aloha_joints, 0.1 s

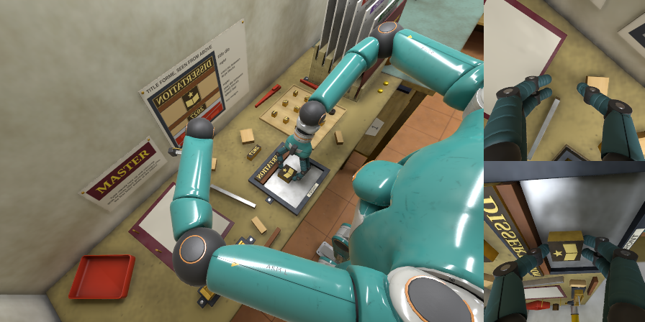R joints 89 49 -88 115 81 -54 -94, 382 -15 32, 1 34 -94, -100 1 0, 49, tips 0 -31 144, 12 35 147, -12 35 147. L joints 87 48 -72 78 -111 84 -5, 611 212 85, 25 18 -95, 58 -82 0, 38, tips 0 28 145, 12 -27 146, -12 -27 146. Torso joints 470. Base. Camera 214 351 740, 39 -35 -85, -76 -64 -8
[1.513, 0.829, -1.250, 1.359, -1.938, 1.462, -0.081, 0.30, 0.000, 0.028, 0.145, 0.012, -0.027, 0.146, -0.012, -0.027, 0.146, 1.550, 0.856, -1.530, 2.004, 1.420, -0.940, -1.644, 0.39, 0.000, -0.031, 0.144, 0.012, 0.035, 0.147, -0.012, 0.035, 0.147, 0.470, 0.000, 0.000, 0.000]

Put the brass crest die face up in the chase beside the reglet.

[1.513, 0.828, -1.250, 1.358, -1.938, 1.461, -0.082, 0.31, 0.000, 0.028, 0.145, 0.012, -0.027, 0.146, -0.012, -0.027, 0.146, 1.550, 0.855, -1.530, 2.001, 1.422, -0.940, -1.648, 0.44, 0.000, -0.037, 0.145, 0.012, 0.035, 0.146, -0.012, 0.036, 0.147, 0.470, 0.000, 0.000, 0.000]
